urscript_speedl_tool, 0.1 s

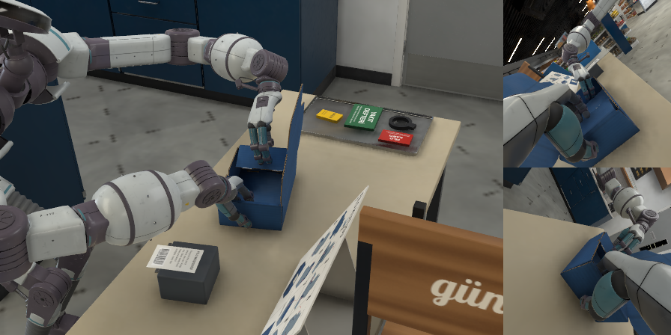R -57 1056 1293, 45 89 1, 10 -6 99, 2, tips 24 46 151, 34 69 154, 6 68 153. L -5 1004 1512, 14 95 -29, 24 25 94, 53, tips 21 -21 153, 30 -94 155, 6 -94 154. Base. Camera 1084, -3 57 82, 100 4 0

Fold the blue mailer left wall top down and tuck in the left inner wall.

speedl(in_tool([0.000, 0.000, 0.000, 0.00, 0.00, 0.00]), a=5) # right
rq_move(255) # right
set_thumb([0.000, 0.000, 0.000]) # right
set_index([0.000, 0.000, 0.000]) # right
set_middle([0.000, 0.000, 0.000]) # right
speedl(in_tool([0.005, 0.010, 0.033, -0.64, -0.13, 0.00]), a=5) # left
rq_move(156) # left
set_thumb([0.000, 0.081, -0.010]) # left
set_index([0.000, -0.039, -0.005]) # left
set_middle([0.000, 0.033, -0.010]) # left
set_base([0.000, 0.000, 0.00])
